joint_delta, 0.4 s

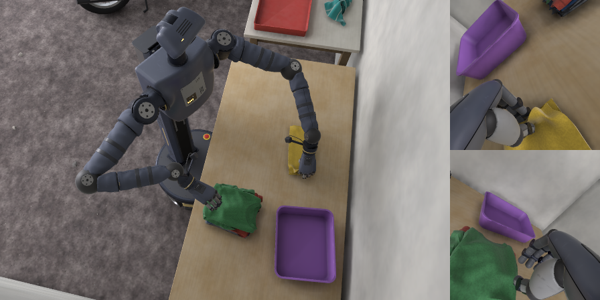R joints 49 82 -70 138 21 -48 68, 457 -253 972, 30 7 -95, 93 22 31, 20, tips 15 29 124, 21 65 126, 4 65 125, -13 64 121, -27 66 109. L joints 69 34 -95 65 99 -38 -33, 624 165 798, -4 6 -100, -57 82 7, 0, tips 14 -35 125, 22 -49 125, 3 -51 126, -13 -47 122, -27 -49 109. Torso joints 720. Base. Camera 837 -553 2382, -32 32 -89, 74 67 -2

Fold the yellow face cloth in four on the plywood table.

R500500500501500500500499t500499500i500500500m500500500r500500500l500500500 L506518503526496499509499t506463481i497519491m502511494r500500500l500500500
